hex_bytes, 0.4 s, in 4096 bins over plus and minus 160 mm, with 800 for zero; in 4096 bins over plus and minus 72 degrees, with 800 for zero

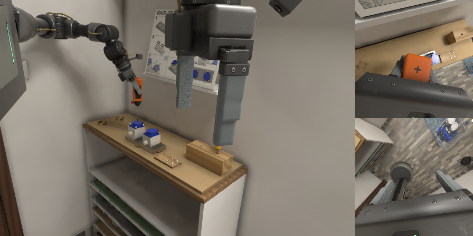R 34 103 292, 0 100 0, 32 0 -95, 110. L -168 306 1160, 48 87 14, 27 0 -96, 42. Base. Camera 570, 2 35 94, 100 -5 0

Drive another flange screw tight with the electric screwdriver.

80080080080080080000080D8017E9800800800B60800800800
